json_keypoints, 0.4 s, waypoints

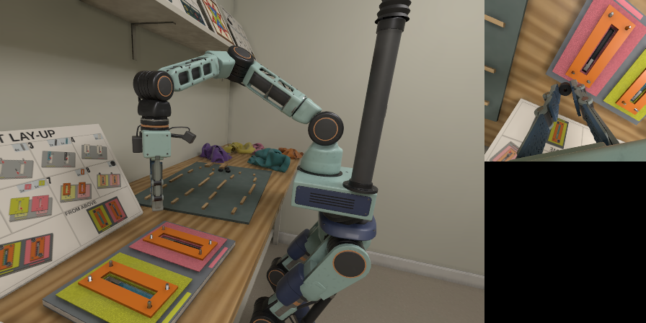R 418 361 99, 0 1 -100, -68 74 1, 23. Base. Camera 47 845 359, 29 -93 -24, -95 -31 6
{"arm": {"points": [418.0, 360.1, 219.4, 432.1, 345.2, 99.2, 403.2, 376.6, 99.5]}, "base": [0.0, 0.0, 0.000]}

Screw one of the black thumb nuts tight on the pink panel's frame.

{"arm": {"points": [399.3, 410.2, 190.3, 414.7, 402.0, 70.2, 383.4, 421.7, 70.5]}}
